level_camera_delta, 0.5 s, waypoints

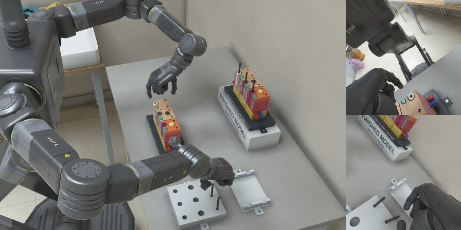R 115 943 712, -1 100 1, 81 0 59, 10, tips 17 29 107, 18 65 107, 6 43 74, -10 40 66, -22 39 60. L -48 874 1063, -1 100 1, 97 1 26, 46, tips 15 -5 124, 14 -90 125, 6 -43 66, -10 -41 59, -22 -40 53. Base. Camera 1037, -1 68 73, 100 1 0

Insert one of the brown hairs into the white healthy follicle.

R500500502500500500499t500500500i499500500m500500500r500500500l501500499 L518459623498500499503t500502500i501500500m500500508r500500505l500501505 B500500500
